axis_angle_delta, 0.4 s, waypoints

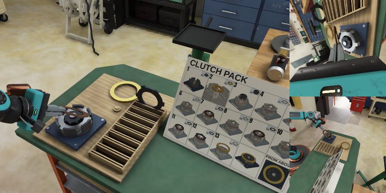R 561 268 1070, 77 -7 -63, -63 -7 -77, 2. Base. Camera 239 -284 1629, 62 44 -65, 57 -82 -1

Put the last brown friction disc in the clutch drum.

position: 0.8 2.6 -3.5; rotation: 0.16 -0.98 0.10 25.6; gripper: 0.0
base: 0.0 0.0 0.0
